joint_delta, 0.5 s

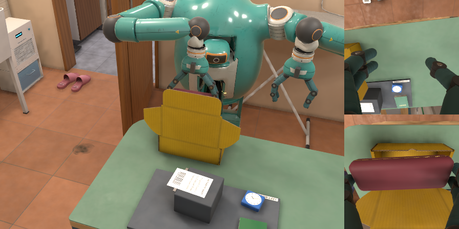R joints 98 41 -63 108 90 -99 -2, 417 -26 175, 14 0 -99, 1 100 0, 126, tips 0 -84 140, 12 83 141, -12 82 141. L joints 76 74 -37 108 99 -112 -50, 421 294 220, 0 0 -100, 22 98 0, 79, tips 0 48 146, 12 -48 147, -12 -48 147. Torso joints 473. Base. Camera 1423 152 844, -78 -19 -59, -25 97 1

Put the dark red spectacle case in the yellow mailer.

Rt500508504i500495502m500494503 L500500500500500500500501t500500500i500500500m500500500 B502525478
